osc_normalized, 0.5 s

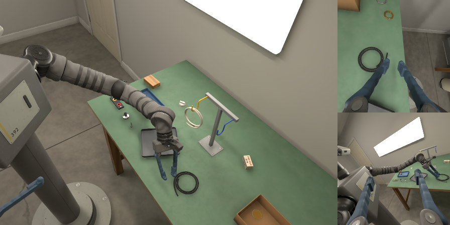R 305 -228 1259, 16 98 -7, 94 -17 -29, 124. L 660 44 905, 24 -48 -85, -78 -61 12, 26. Camera 750 -452 1850, -14 66 -74, 97 24 3

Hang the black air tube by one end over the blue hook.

[0.000, 0.000, 0.000, 0.000, 0.000, 0.000, -1.00, 0.213, -0.134, -0.324, 0.260, 0.017, -0.020, 0.58]
